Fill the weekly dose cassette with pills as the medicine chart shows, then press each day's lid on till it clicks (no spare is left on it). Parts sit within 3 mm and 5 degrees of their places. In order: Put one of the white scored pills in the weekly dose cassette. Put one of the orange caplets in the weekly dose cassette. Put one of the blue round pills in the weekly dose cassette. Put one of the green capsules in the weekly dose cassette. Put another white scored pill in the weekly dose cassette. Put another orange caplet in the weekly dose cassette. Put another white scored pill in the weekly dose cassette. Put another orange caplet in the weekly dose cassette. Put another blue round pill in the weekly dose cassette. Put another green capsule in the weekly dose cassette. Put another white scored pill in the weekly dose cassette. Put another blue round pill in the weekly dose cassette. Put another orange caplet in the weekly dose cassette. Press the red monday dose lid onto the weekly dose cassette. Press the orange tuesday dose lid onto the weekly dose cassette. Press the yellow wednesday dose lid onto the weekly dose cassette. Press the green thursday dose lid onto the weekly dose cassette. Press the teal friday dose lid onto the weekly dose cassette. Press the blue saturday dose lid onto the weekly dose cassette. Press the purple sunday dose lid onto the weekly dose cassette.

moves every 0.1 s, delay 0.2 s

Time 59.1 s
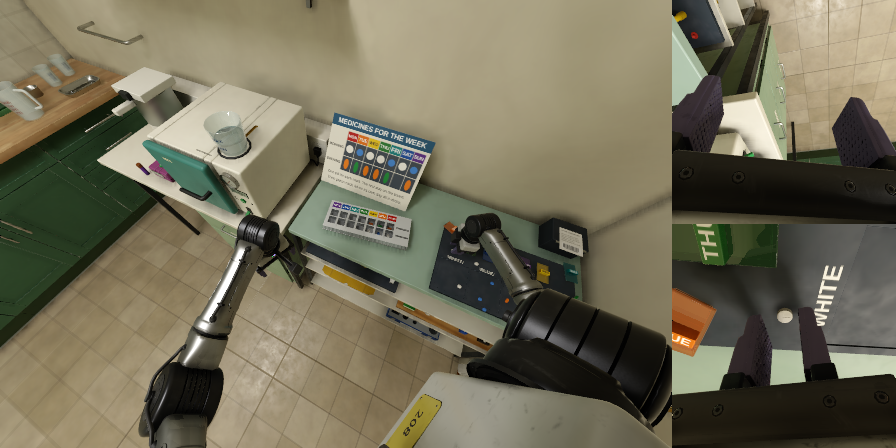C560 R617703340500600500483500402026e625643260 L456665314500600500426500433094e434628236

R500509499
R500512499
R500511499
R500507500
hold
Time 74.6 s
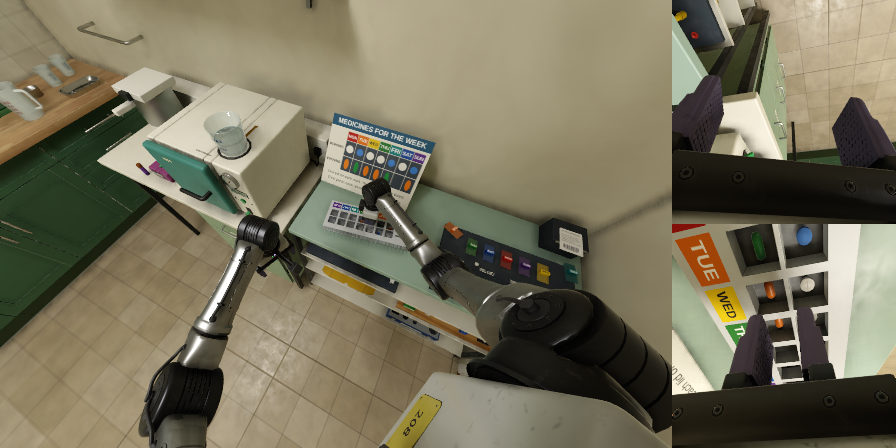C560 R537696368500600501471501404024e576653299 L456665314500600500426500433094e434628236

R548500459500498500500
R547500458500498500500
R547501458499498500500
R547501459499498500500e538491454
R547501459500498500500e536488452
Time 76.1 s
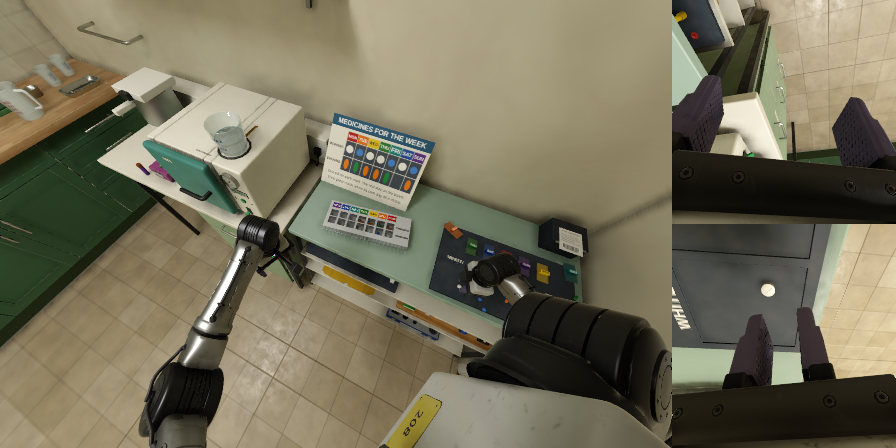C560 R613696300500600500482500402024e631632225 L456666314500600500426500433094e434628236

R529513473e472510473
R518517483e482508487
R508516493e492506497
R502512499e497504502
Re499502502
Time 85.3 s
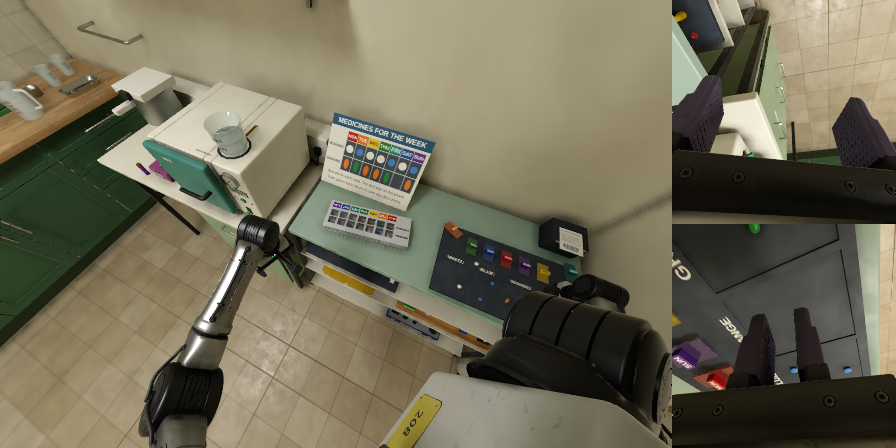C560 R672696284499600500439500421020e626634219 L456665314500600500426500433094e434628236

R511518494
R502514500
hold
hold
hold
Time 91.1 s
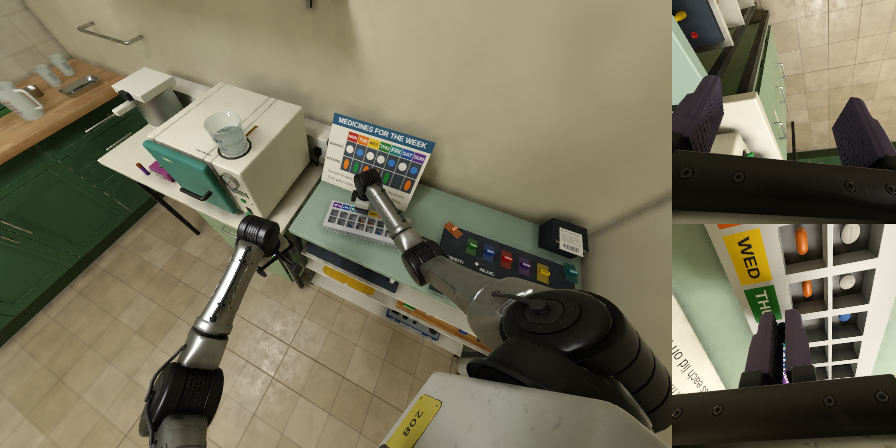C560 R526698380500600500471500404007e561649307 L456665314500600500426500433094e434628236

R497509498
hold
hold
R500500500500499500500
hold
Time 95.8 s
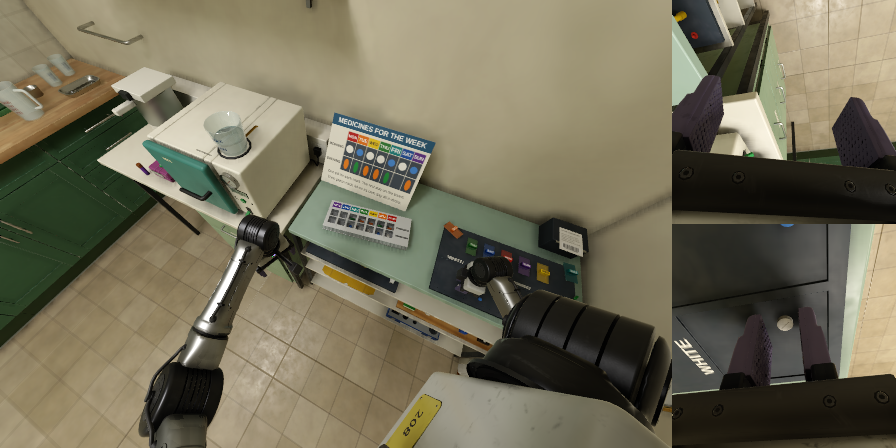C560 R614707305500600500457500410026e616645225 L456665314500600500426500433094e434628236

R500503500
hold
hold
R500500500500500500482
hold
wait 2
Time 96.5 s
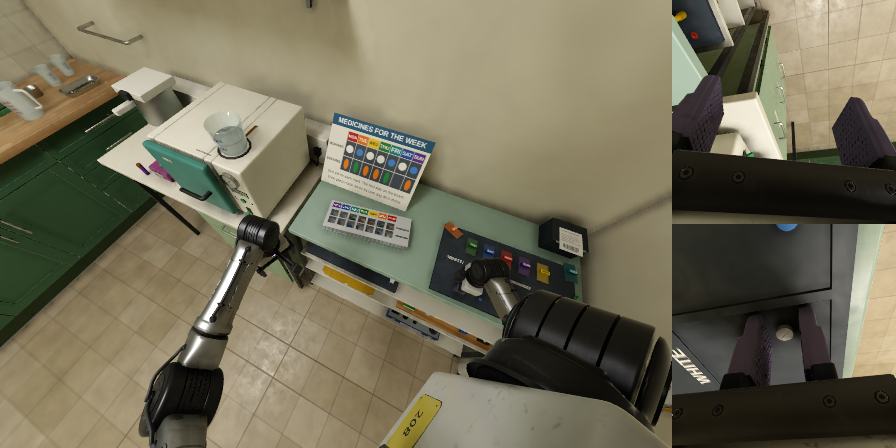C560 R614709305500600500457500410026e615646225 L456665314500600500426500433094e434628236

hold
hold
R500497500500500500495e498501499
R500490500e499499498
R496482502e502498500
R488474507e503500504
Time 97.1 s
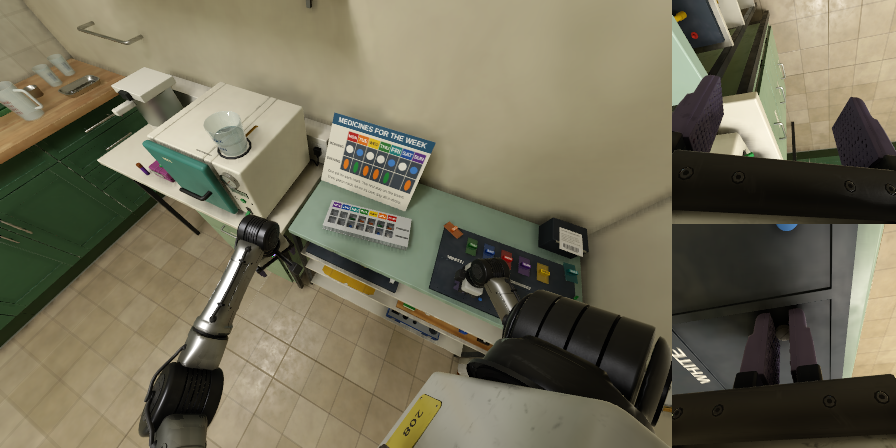C560 R614709305500600500457500410012e615646225 L456665314500600500426500433094e434628236

R474473515e498507513
R458479523e490514524
R447488529e482520533
R442495532e476522539
R442499532e472521541
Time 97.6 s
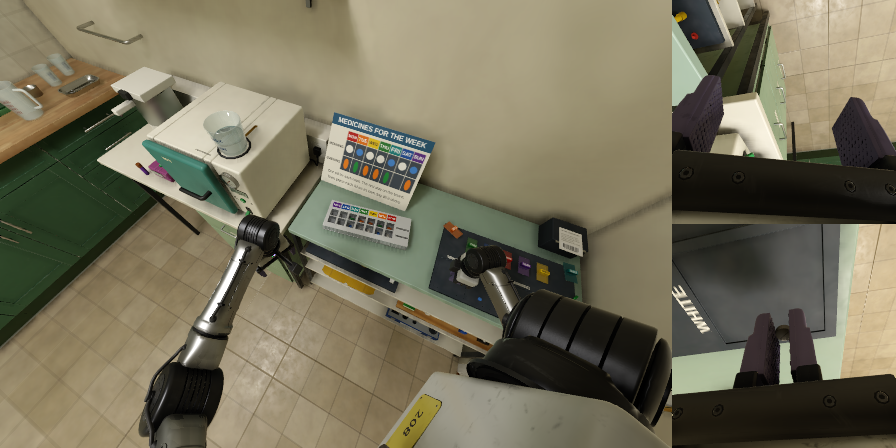C560 R603697311500600500457500410012e613648230 L456665314500600500426500433094e434628236

R442500532e469519541
R442500532e467517541
R442500532e464514541
R442500531e462510540
R442500531e460507540
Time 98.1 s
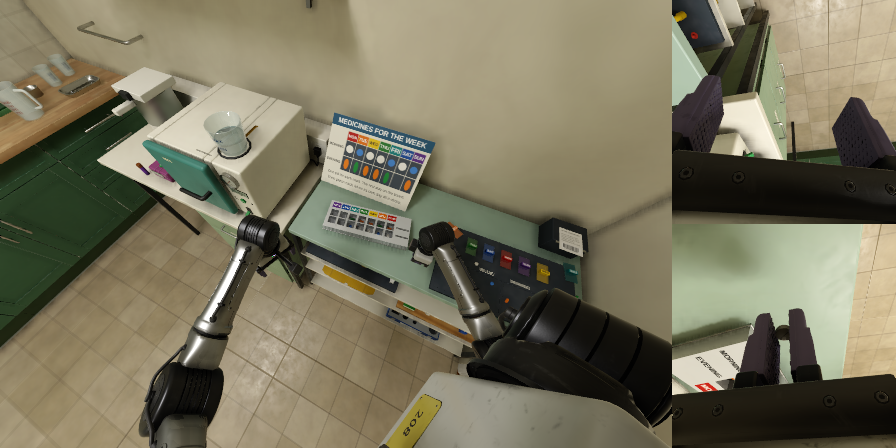C560 R571696329500600500457500410012e598659252 L456666314500600500426500433094e434628236

R442500532e458504539
R443499532e456500538
R442500532
R443501532
R445502533
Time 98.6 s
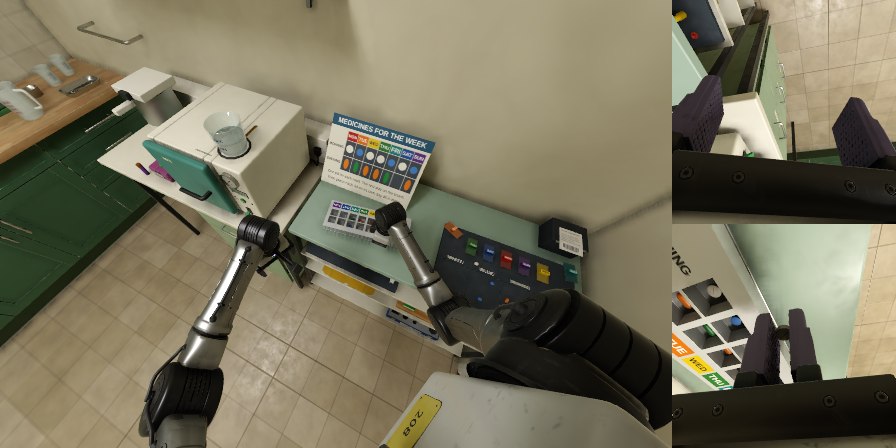C560 R540695346500600500457500410012e576662274 L456665314500600500426500433094e434628236

R448504535
R457508535
R471513533
R484516524
R493515512
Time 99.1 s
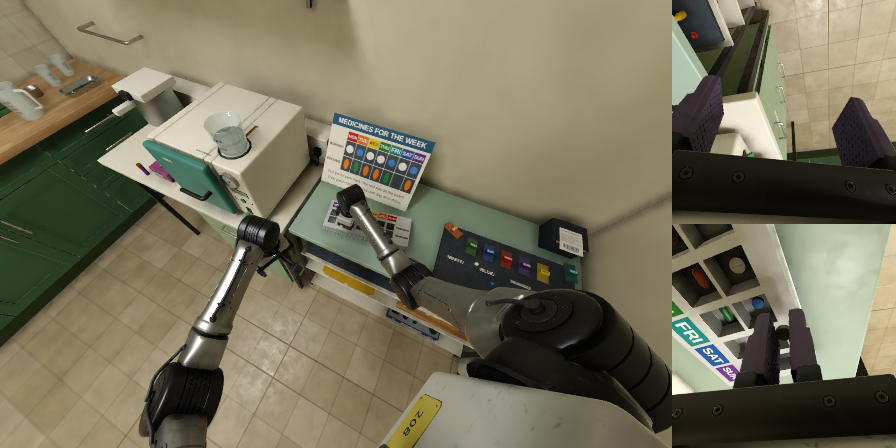C560 R512698365500600500457500410012e553655294 L456665314500600500426500433094e434628236

R499511503
R501506500
hold
hold
hold
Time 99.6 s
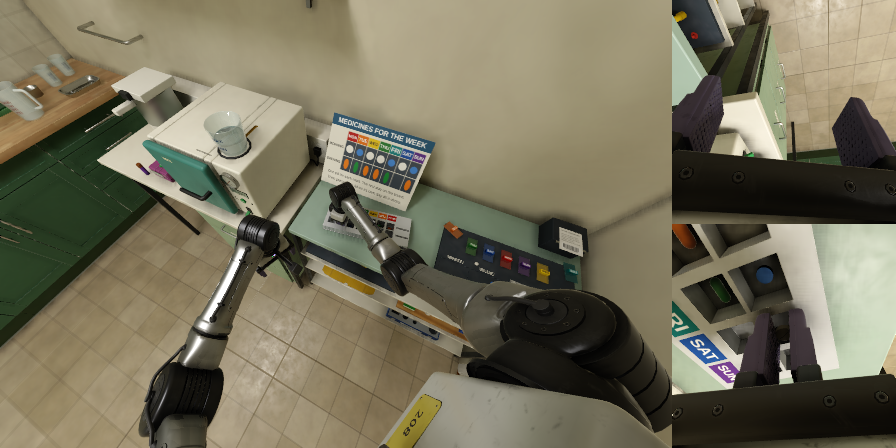C560 R507704371500600500457500410013e548651301 L456665314500600500426500433094e434628236

R500500500500500500511
R500500500
hold
hold
hold
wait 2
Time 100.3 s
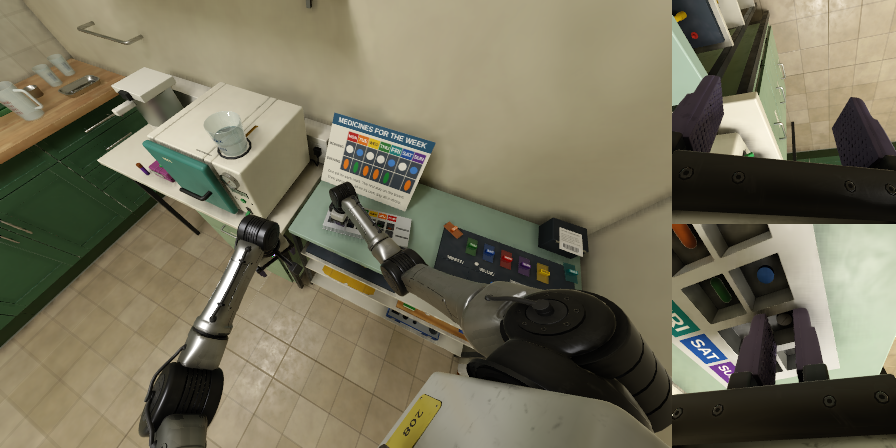C560 R507704371500600500457500410023e548651301 L456665314500600500426500433094e434628236

hold
R500497500
R500491500
R507485497
R519482492
R534485485
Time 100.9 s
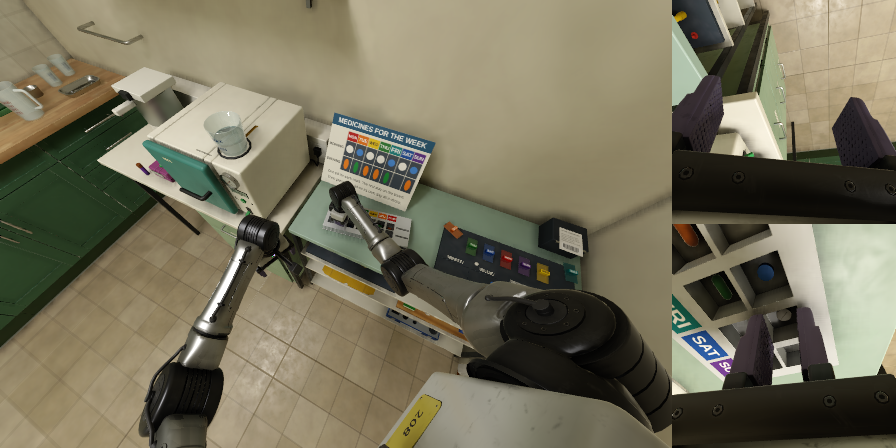C560 R507702371500600500457500410024e548651301 L456665314500600500426500433094e434628236

R547491478e534517475
R555497474
R558500473
R559500474
R558500474
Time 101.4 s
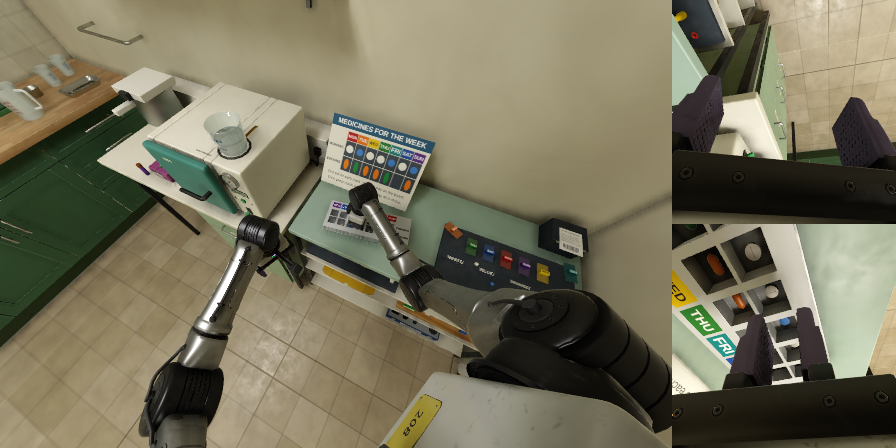C560 R526695362500600500457500410024e563658290 L456665314500600500426500433094e434628236

R559501473
R559501473e540500466
R558500473e537498466
R557500473e536495466
R558500474e536492467
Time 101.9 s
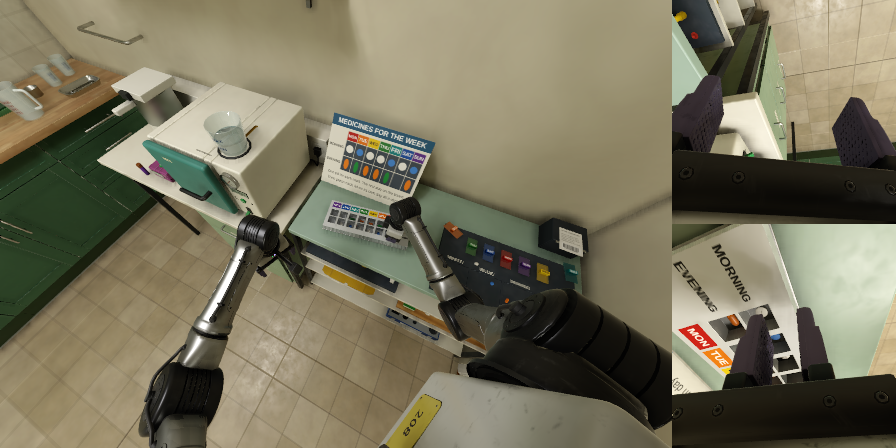C560 R558695348500600500457500410024e587661272 L456665314500600500426500433094e434628236

R558501474e534489467
R558501474e532487467
R557500474e529485467
R557500473e527484468
R558500473e525483469
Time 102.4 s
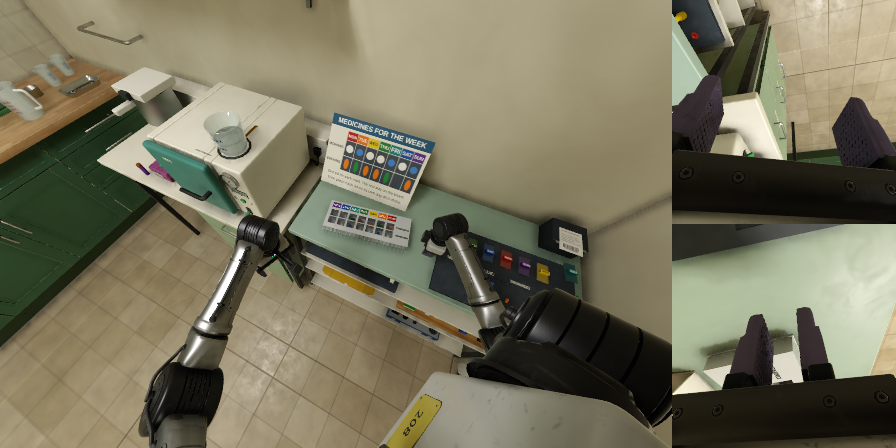C560 R590695333499600500457500410024e606656254 L456665314500600500426500433094e434628236

R558500473e523482471
R558500474e521481473
R557501474e518481476
R556502475e516482479
R549507477e512485484
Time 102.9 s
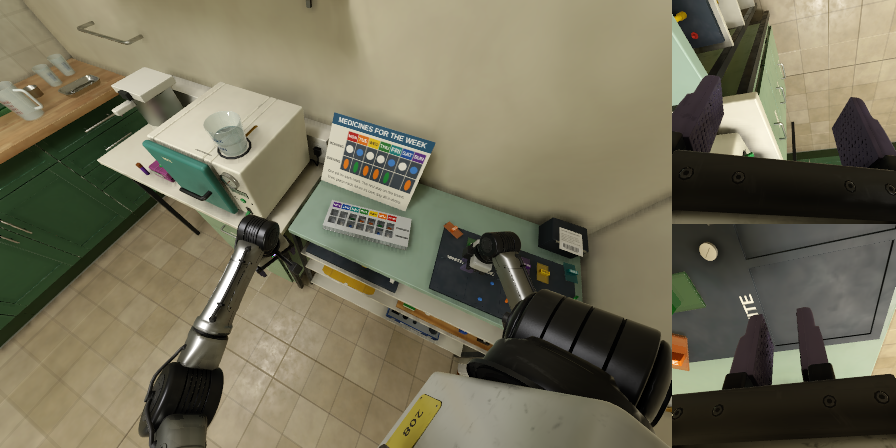C560 R621695319499600500457500410024e619646237 L456665314500600500426500433094e434628236

R537514482e507491491
R523517489e502497496
R510516496
R502512499
hold
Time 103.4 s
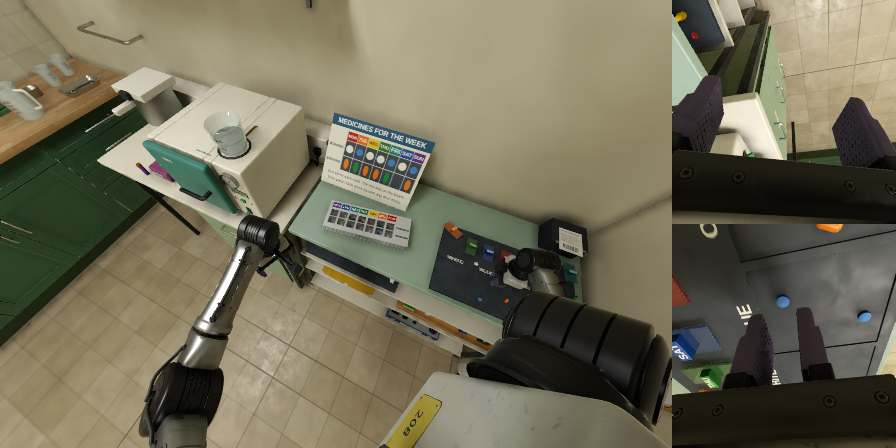C560 R644701308499600500457500410024e625640230 L456666314500600500426500433094e434628236

hold
hold
R500502500
R500505500
R500509500
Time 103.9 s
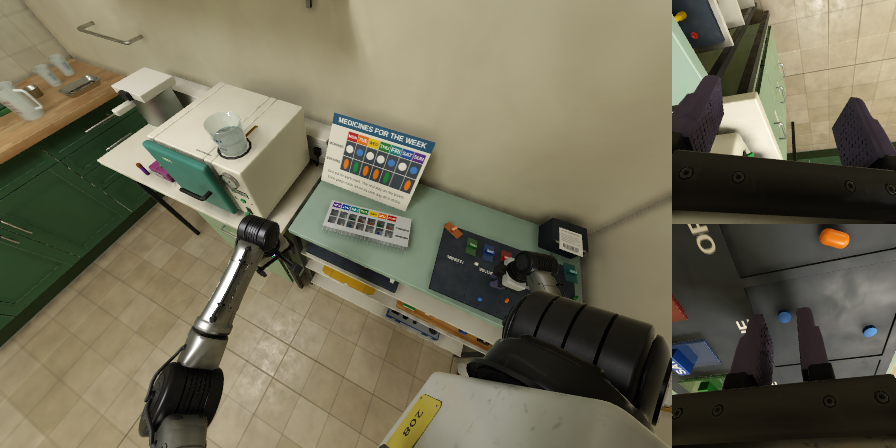C560 R645704308500600500457500410024e624641231 L456665314500600500426500433094e434628236

R500512500
R500511500
R500507499
R500503500
hold
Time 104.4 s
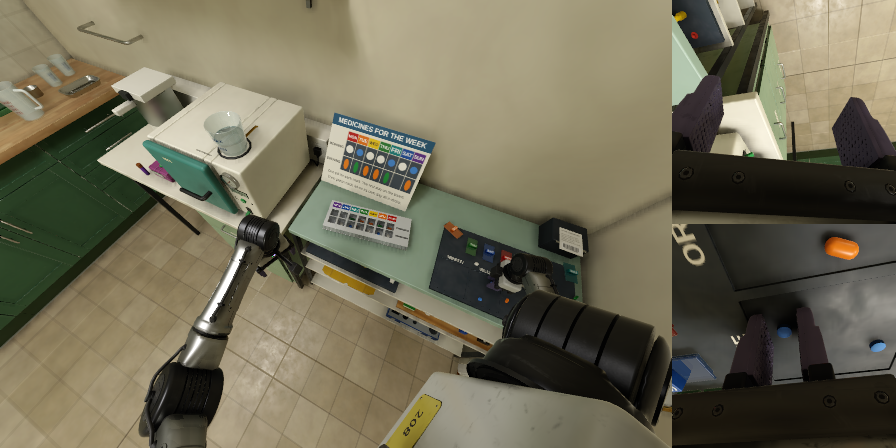C560 R645709308500600500457500410024e623642232 L456665314500600500426500433094e434628236

hold
hold
hold
R500500500500500500484
hold
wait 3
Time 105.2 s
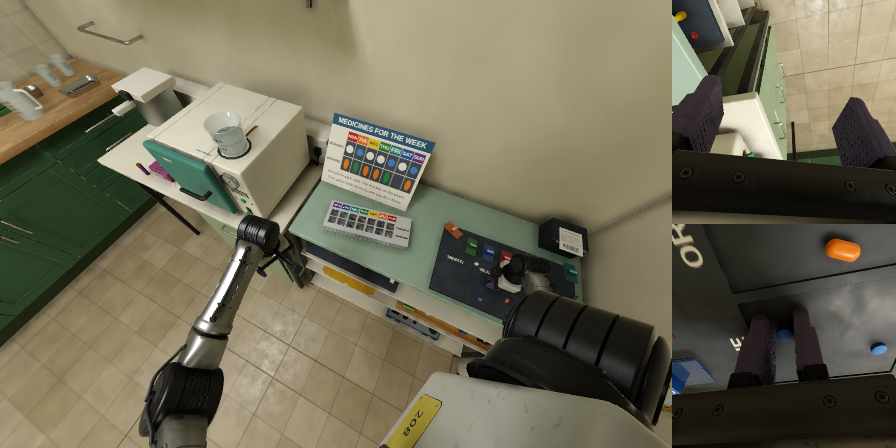C560 R645709308500600500457500410014e623642232 L456665314500600500426500433094e434628236

hold
R500497500500500500495
R500491500
R496483501
R489474504
R475473510e498502500
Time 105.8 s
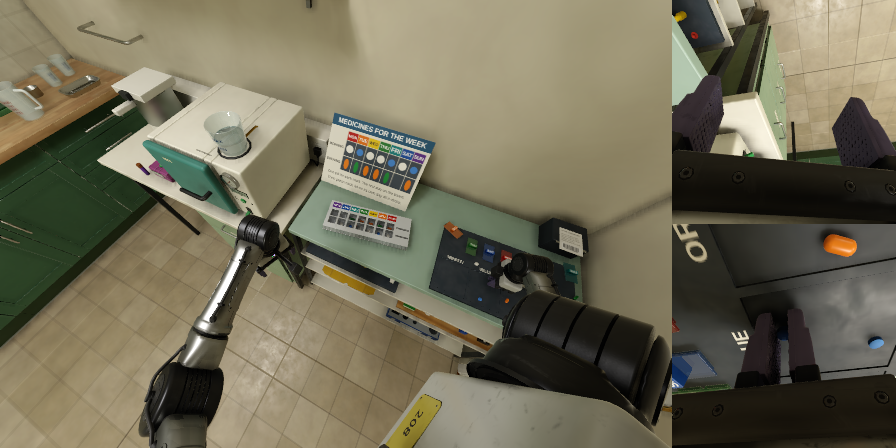C560 R644706308500600500457500410011e623642231 L456665314500600500426500433094e434628236

R458479517500499500500e491510507
R445488522
R440494524500498500500
R439498524
R440500524500498501500e478519525
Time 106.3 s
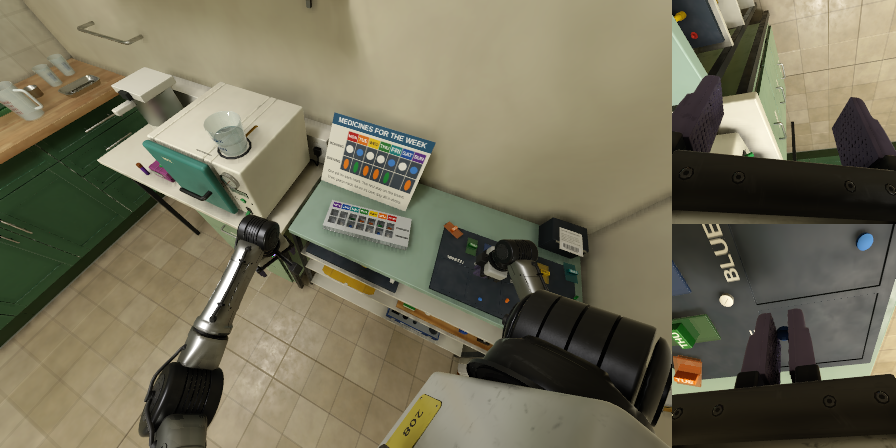C560 R624696316500600500458500409011e621644233 L456665314500600500426500433094e434628236

R440500524500498501500e476519528
R439500524500498500500e475518530
R440500524500498500500e473517531
R440500524500497500500e471515533
R440500524e469513533
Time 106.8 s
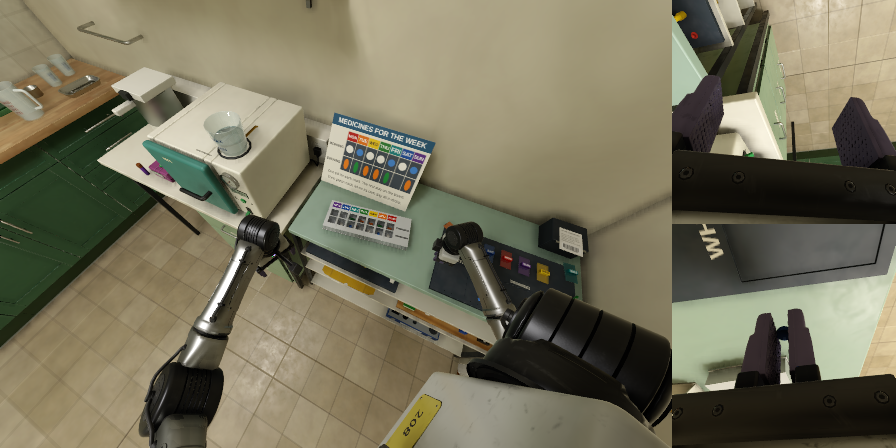C560 R592695329500600500462500408011e610654247 L456665314500600500426500433094e434628236

R440500524500498500500e466511533
R440500523500498501500e464509533
R439500523500498501500e461507533
R440500524500498500500e460504533
R440500524500498500500e458501532
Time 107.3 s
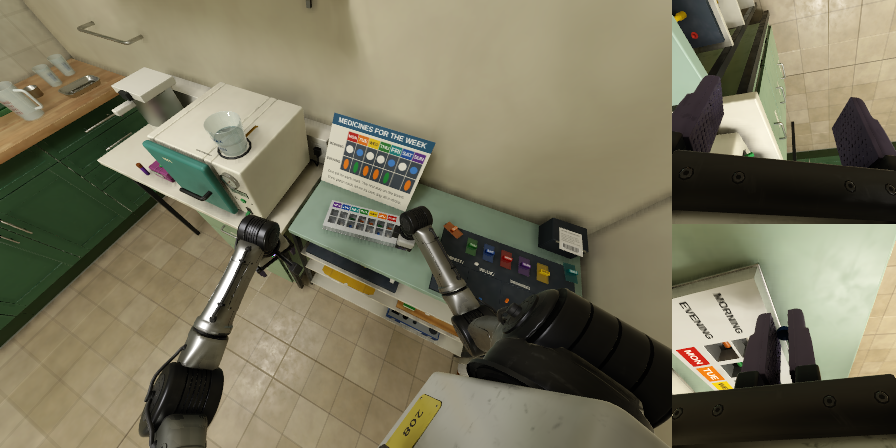C560 R559696342500600500466500406011e592661266 L456666314500600500426500433094e434628236

R440500524500498501500e457498531
R440500523500497501500e456495530
R440500524
R441500525501498500500
R444502527
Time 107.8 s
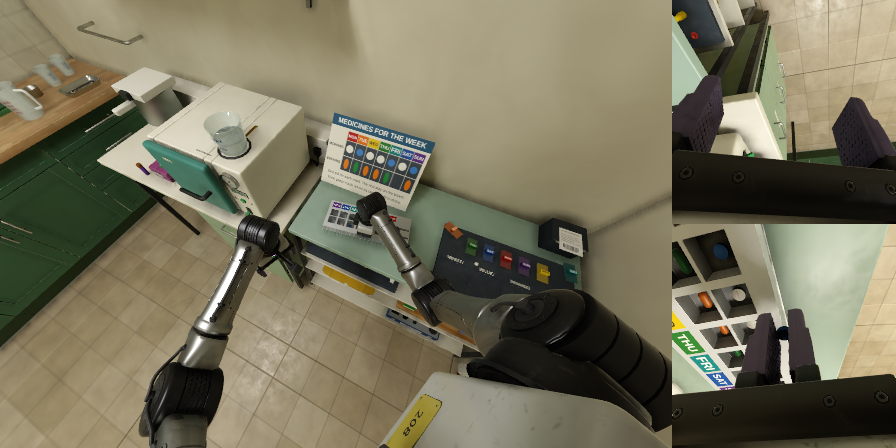C560 R526696355500600499470499405011e569660283 L456666314500600500426500433094e434628236

R450505529
R461509530
R474514528
R487516520
R496514510
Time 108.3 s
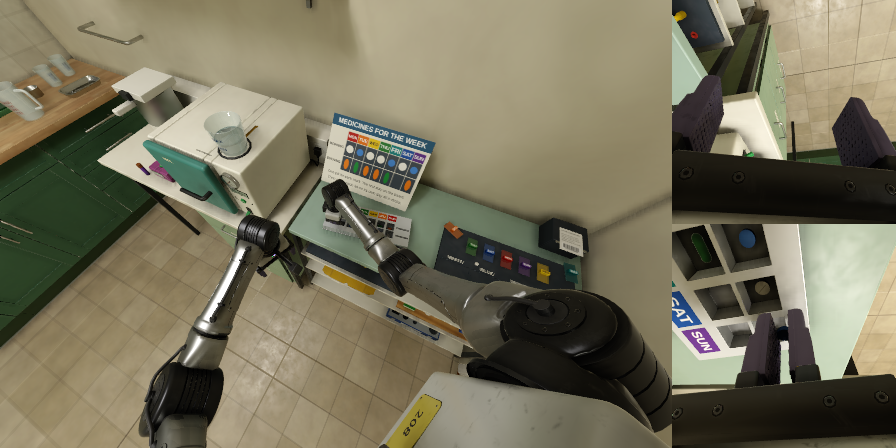C560 R500699370501600500471500404011e546650301 L456665314500600500426500433094e434628236

R500510503
hold
hold
hold
hold
R500500500500500500510
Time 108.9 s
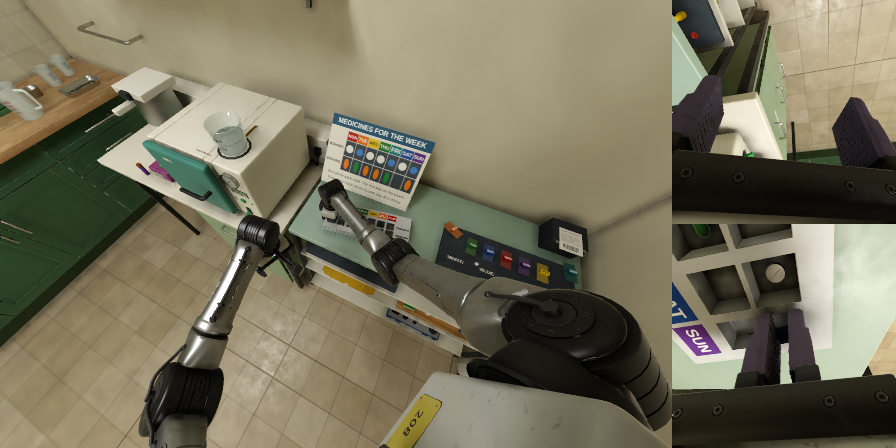C560 R498704375500600500471500404011e541645306 L456665314500600500426500433094e434628236

hold
hold
hold
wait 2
R500497500
R500490500
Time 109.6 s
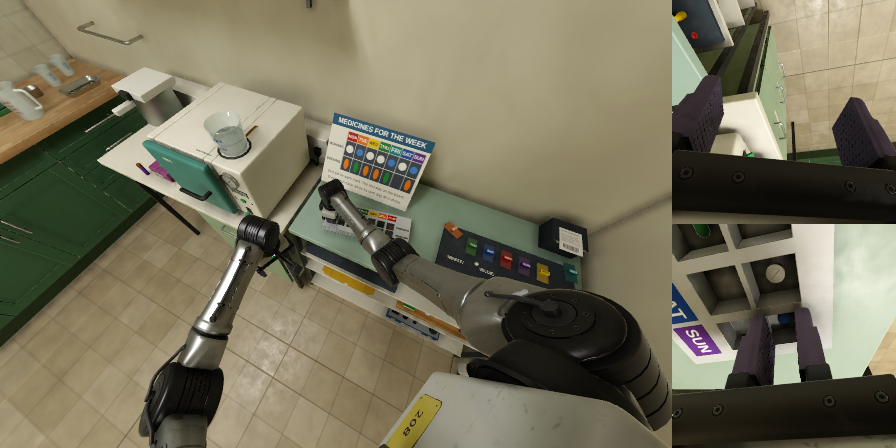C560 R498704375500600500471500404021e541645306 L456665314500600500426500433094e434628236

R508484496
R521481489
R537486480499503500500
R551493474499508500500e538525469
R558498470500515500500e538525462
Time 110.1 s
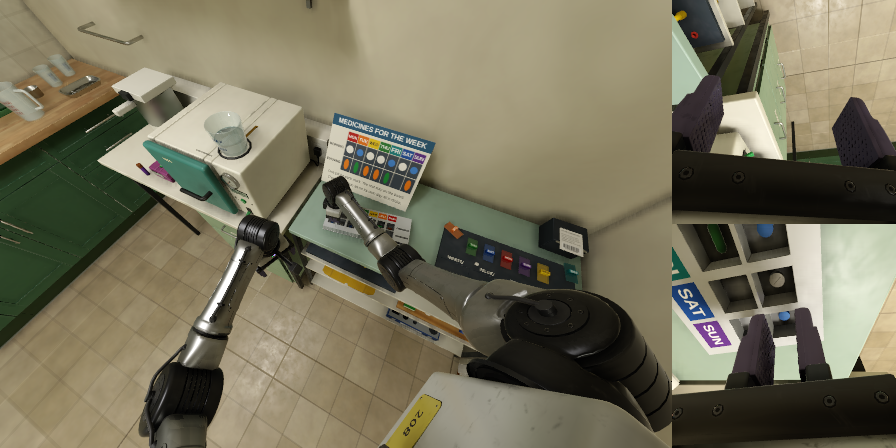C560 R503696371500600500471500404021e545649303 L456665314500600500426500433094e434628236

R560500468500523500500
R560501468499528499500
R560501469499530499500
R560501469500532500500
R560501468500532500500
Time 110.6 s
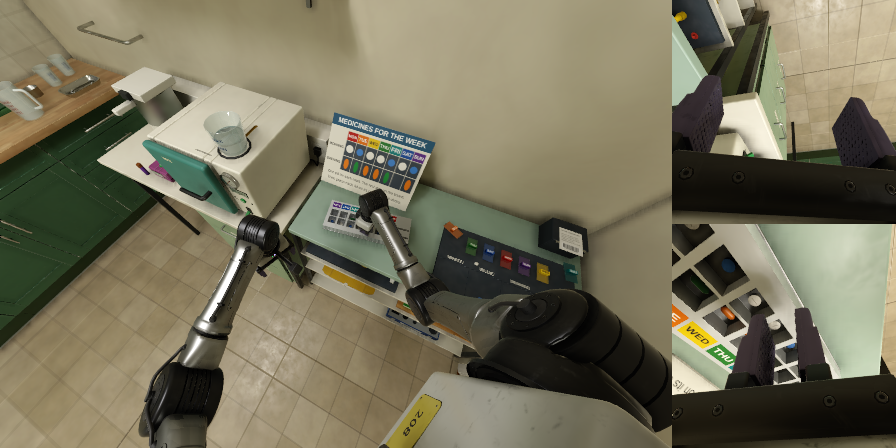C560 R534695355500600500437500422021e565661283 L456665314500600500426500433094e434628236

R561501468499532499500e513506458
R561501469499532499500e509504460
R559501469500531500500e508502463
R560501468500531500500e507501466
R561501468499532499500e505499470
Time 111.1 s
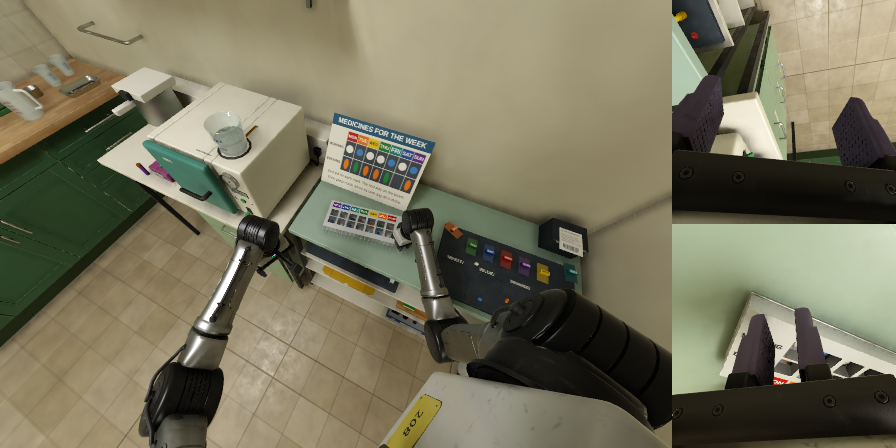C560 R566695339500600500405500470021e574665261 L456665314500600500426500433094e434628236

R560501468499532499500e504498474
R559500469500531500500e503498478
R560500468500531500500
R560500468500531499500
R559500469500531499500
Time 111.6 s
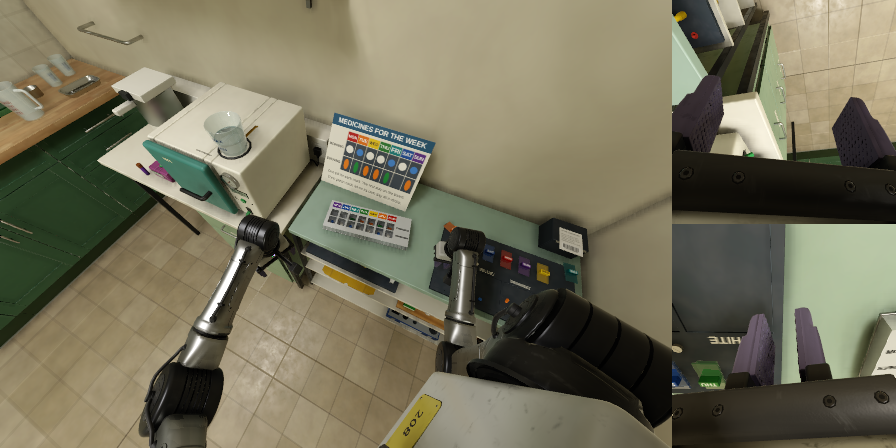C560 R598695321499600500404499528021e576664245 L456666314500600500426500433094e434628236

R559501469499530500500
R560501469499528500500
R559500469500521499500
R558501470500512499500
R552506472500506500500
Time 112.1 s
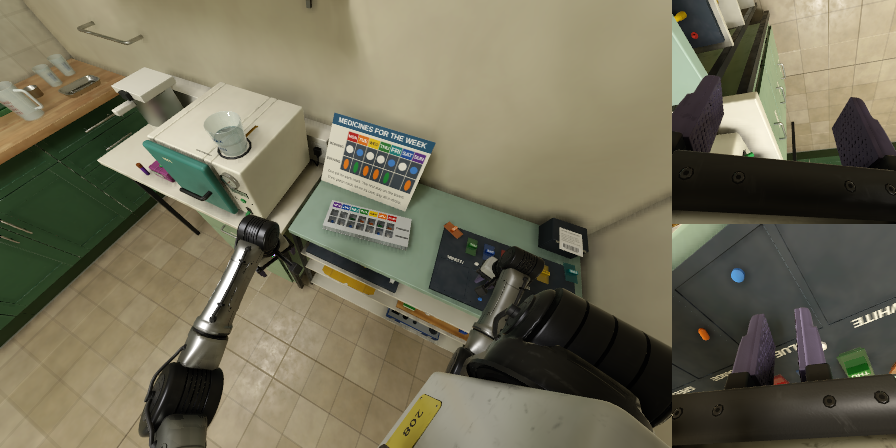C560 R630696304499600500433500574021e581663240 L456665314500600500426500433094e434628236

R542512478
R526516486
R511517494500500499500
R502513499
hold
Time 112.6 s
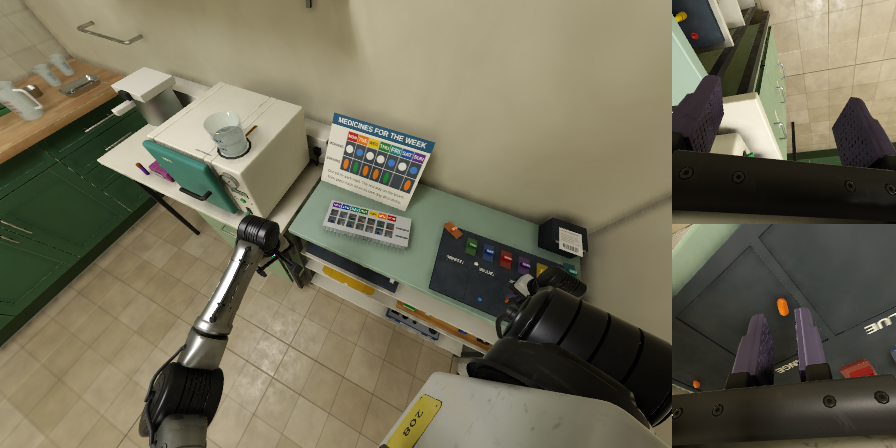C560 R652701293499600500439499579021e593660237 L456665314500600500426500433094e434628236

hold
hold
R499503501500499500500
R499506501500498500500
R499509500500496500500
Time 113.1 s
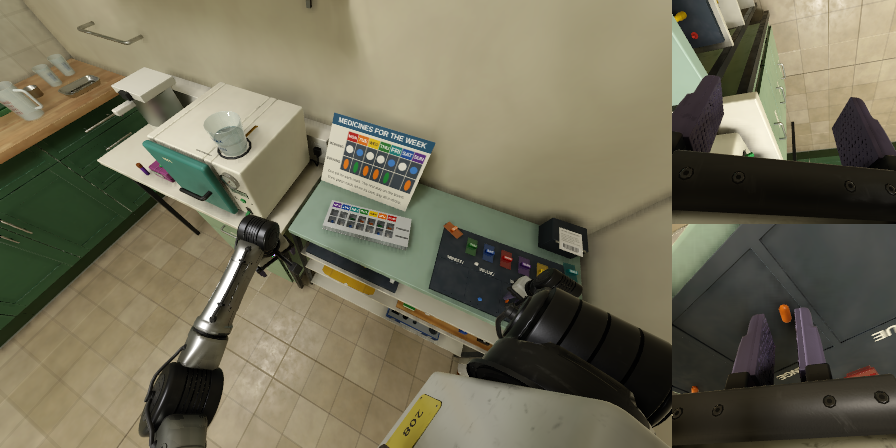C560 R652703293500600500439500579021e593660237 L456665314500600500426500433094e434628236

R500511500500496500500
R500510500
R500506500500499500500
R500503500
hold
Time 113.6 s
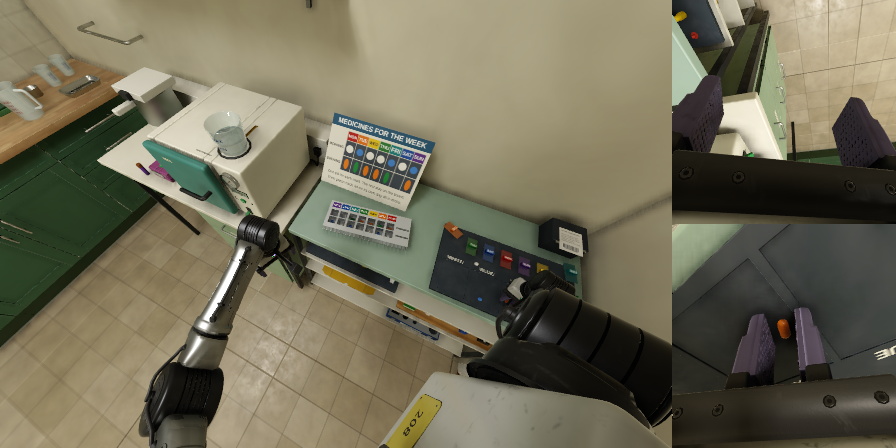C560 R652708293500600500435500576021e593660237 L456665314500600500426500433094e434628236

hold
R500500500500500500479
hold
hold
hold
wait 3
